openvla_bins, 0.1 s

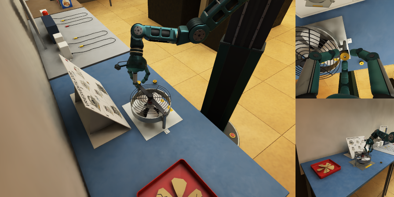R -48 -85 893, 4 68 73, 18 -72 67, 33, tips 0 -26 152, 21 12 152, -21 12 152. Base. Camera 717, -4 -69 -72

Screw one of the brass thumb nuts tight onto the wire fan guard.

128 128 128 126 101 99 42 128 128 128 128 128 128 128 128 128 128 128 128
